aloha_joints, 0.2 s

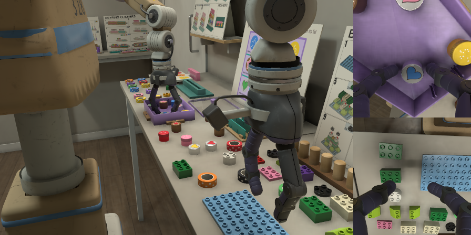R joints 108 51 -123 123 -68 -1 69, 312 -330 118, 0 0 -100, 0 100 0, 43, tips 0 -30 146, 0 29 146. L joints 90 50 -123 107 -58 -10 -81, 329 352 23, 0 0 -100, 71 -70 0, 37, tips 0 27 146, 0 -27 147. Torso joints 591. Base. Camera 111 -656 363, 23 92 -33, 96 -26 -5
[1.572, 0.876, -2.148, 1.864, -1.004, -0.167, -1.412, 0.29, 0.000, 0.027, 0.146, 0.000, -0.027, 0.147, 1.885, 0.894, -2.153, 2.152, -1.181, -0.024, 1.197, 0.34, 0.000, -0.030, 0.146, 0.000, 0.029, 0.146, 0.591, 0.000, 0.000, 0.000]

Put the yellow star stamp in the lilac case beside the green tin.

[1.577, 0.881, -2.149, 1.810, -0.999, -0.135, -1.463, 0.30, 0.000, 0.027, 0.146, 0.000, -0.027, 0.146, 1.885, 0.894, -2.153, 2.152, -1.181, -0.025, 1.197, 0.34, 0.000, -0.030, 0.146, 0.000, 0.029, 0.146, 0.591, 0.000, 0.000, 0.000]
